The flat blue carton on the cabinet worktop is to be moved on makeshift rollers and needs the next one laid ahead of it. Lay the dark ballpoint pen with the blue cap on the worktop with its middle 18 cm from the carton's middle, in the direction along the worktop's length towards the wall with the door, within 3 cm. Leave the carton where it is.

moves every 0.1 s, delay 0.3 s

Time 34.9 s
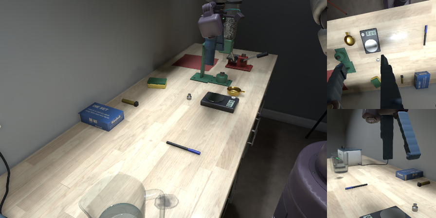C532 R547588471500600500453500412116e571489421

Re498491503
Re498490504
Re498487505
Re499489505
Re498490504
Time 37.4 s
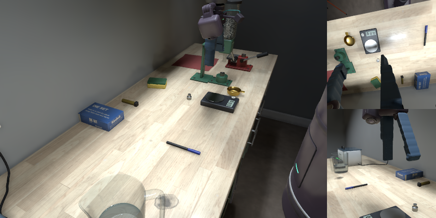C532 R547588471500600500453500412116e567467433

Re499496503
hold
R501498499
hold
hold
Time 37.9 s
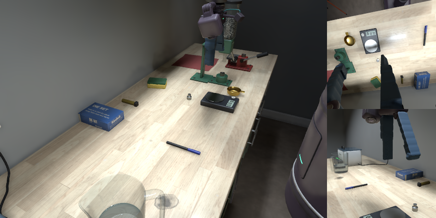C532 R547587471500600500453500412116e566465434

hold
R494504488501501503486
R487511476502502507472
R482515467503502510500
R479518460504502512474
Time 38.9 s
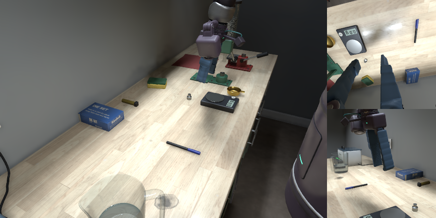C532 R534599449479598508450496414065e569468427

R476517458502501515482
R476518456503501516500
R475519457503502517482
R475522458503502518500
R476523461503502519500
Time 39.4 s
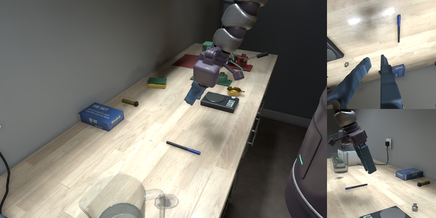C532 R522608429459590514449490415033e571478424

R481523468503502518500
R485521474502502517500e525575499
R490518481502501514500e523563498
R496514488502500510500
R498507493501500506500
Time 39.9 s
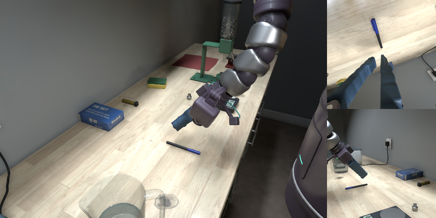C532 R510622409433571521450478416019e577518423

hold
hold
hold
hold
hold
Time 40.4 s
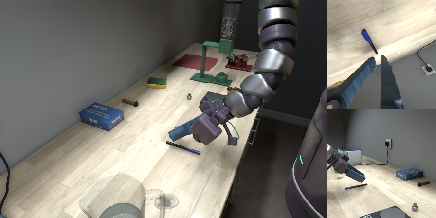C532 R508626406427564523452475416019e580530422

R501498498
hold
R501498498
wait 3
R501500499
R502502499
R502503498
R501504498
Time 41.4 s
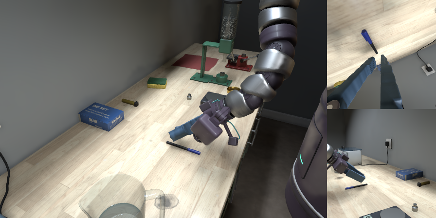C532 R509626406427564523452475416019e580530422

R500504498
R500504499
R501503499
R501503498
R500503498
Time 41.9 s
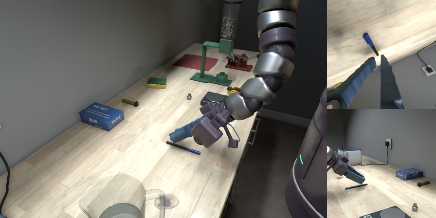C532 R509629406427564522452475416019e579532422

R500504499
R500504499
R501503498500500499500
R501502498
R500501499
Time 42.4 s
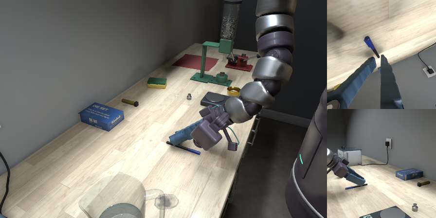C532 R509632406427564522452475416019e578535422

R500501499
R500501498
R500501498
R500501499
R501501499
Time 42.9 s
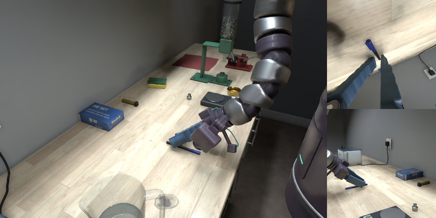C532 R509633406427565522452475416019e577536421

R500498499
R501498499
hold
hold
hold
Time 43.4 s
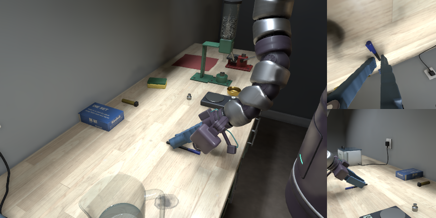C532 R509634406427565522452475416019e576536421

hold
R501501500
R502503501500500500489
hold
hold
hold
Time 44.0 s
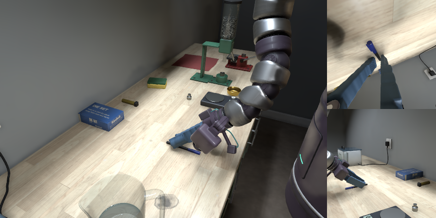C532 R509634406427565522452475416018e577536421

R500500498
R500494498
R500487498
R501479499
R501476499
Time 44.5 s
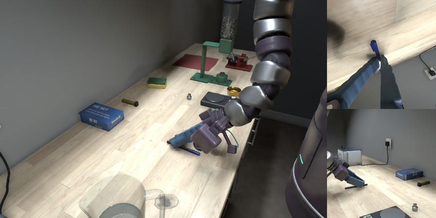C532 R510634406427565522452475416008e577536422

R501484499
hold
R500498499
hold
R498498499
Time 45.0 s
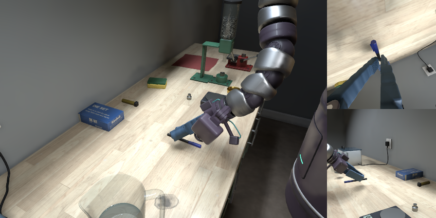C532 R510626406428565522451475416008e579529423

R486498499500499501500e489496498
R472498500e475492494
R459497501e460490487
R450497501501499500500e450486482
R448498499e446485478
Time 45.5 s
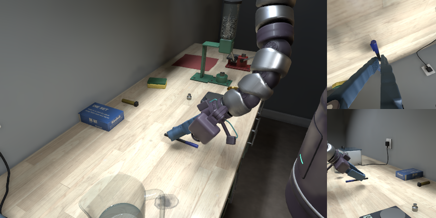C532 R504626406427565521453474416008e574528421

R450498501
R451499499500500500500
R450499501500499500500
R450499501
R449499501
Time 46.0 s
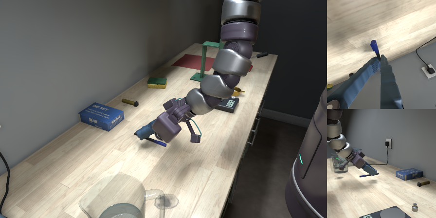C532 R479626407426565520454474415008e552522413

R448499502
R450500501501500499500
R449500502
R449501503501500500500
R449502502
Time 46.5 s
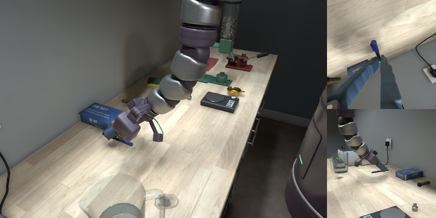C532 R450627408426565518456474414008e525518398

R451504502501500500500
R456505501
R460506502501499501500
R469508501
R479509500
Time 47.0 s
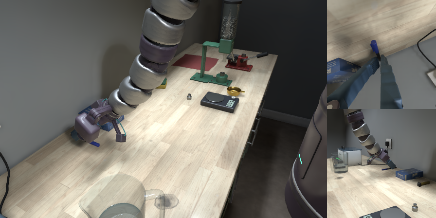C532 R420629409426565517458474413008e502524383

R490508499
R498507500
R502505501
R503503500
hold
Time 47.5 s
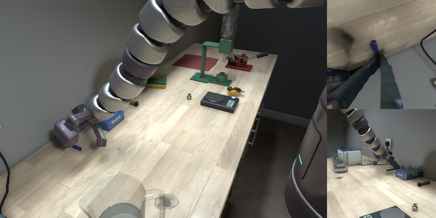C532 R409634409425564517459475413008e498533381

hold
R503500500500501499508
R503498500500501498512
R505494497500500498500
R507490495499500498516
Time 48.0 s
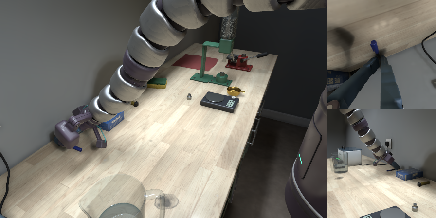C532 R409634409425564517458475413012e498534381

R509479493
R513471492499499499528
R517466492499499497500
R515462492499499497526
R514468492
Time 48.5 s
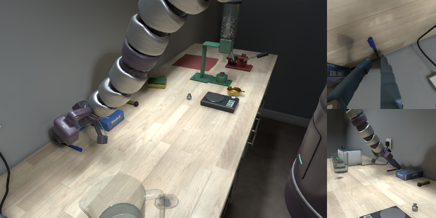C532 R412628407427566517457475413039e498527380

R511476494499499498500
R507487497
hold
R502498500
hold
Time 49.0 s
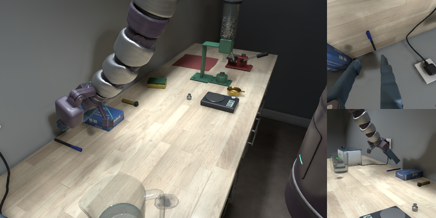C532 R419613403429569515458475413072e502506381

hold
hold
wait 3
R502498501
hold
R501498500
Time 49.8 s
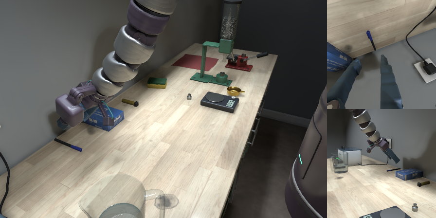C532 R419613403429569515458475413072e502506382

hold
hold
hold
hold
hold
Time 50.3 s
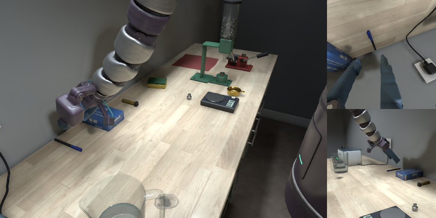C532 R420613403429569515458475413072e503506382

hold
hold
hold
hold
hold
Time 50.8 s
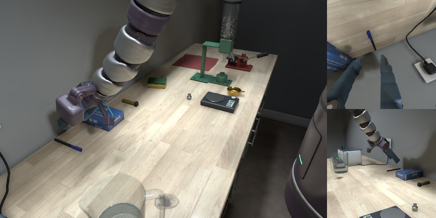C532 R420613403429569515458475413072e503506382

done
